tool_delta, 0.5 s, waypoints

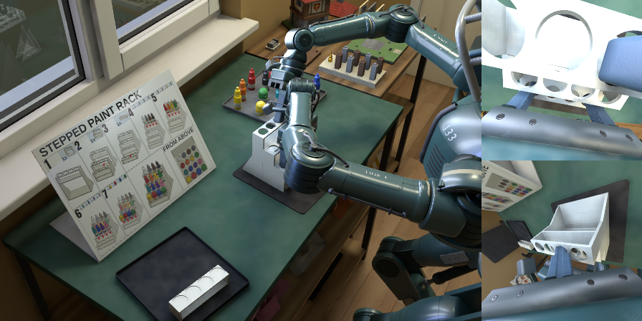R 98 852 1135, -25 80 -55, 60 57 56, 0. L 141 936 1074, 0 100 0, 65 0 76, 86. Base. Camera 1766, 0 66 75, 100 0 0

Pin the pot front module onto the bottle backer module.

R500503503498500500501 L480495459501501498500 B500500500
